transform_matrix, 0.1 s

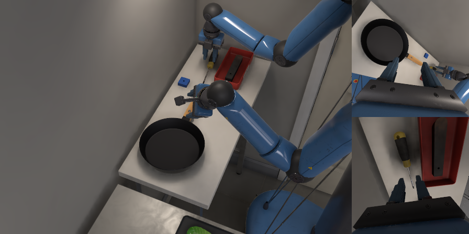R 483 -442 92, 0 0 -100, -97 24 0, 30. L 516 -13 262, 40 -47 -79, 4 -85 52, 60. Camera 429 885 1279, 10 -64 -77, -99 -13 -2
right matrix: -0.242 -0.970 0.002 0.483 -0.970 0.242 -0.003 -0.442 0.002 -0.003 -1.000 0.092; gripper: 0.030
left matrix: 0.918 0.038 0.395 0.516 0.236 -0.853 -0.466 -0.013 0.319 0.521 -0.791 0.262; gripper: 0.060

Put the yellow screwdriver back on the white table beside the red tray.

right matrix: -0.242 -0.970 -0.002 0.484 -0.970 0.242 0.000 -0.442 0.001 0.002 -1.000 0.109
left matrix: 0.918 0.038 0.395 0.516 0.236 -0.853 -0.466 -0.013 0.319 0.521 -0.792 0.262
